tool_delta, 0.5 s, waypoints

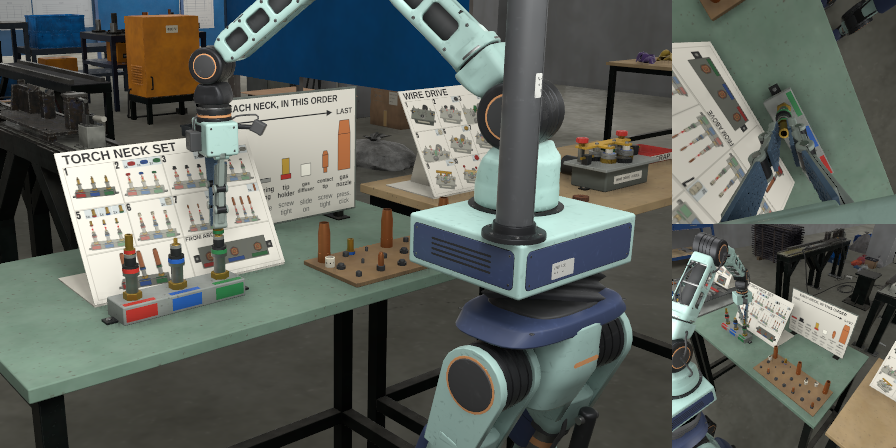R -221 430 1549, 0 100 0, 42 0 -91, 13. Base. Camera 586, 0 28 96, 100 0 0

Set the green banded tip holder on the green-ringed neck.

R500500500500500625487 B500500500
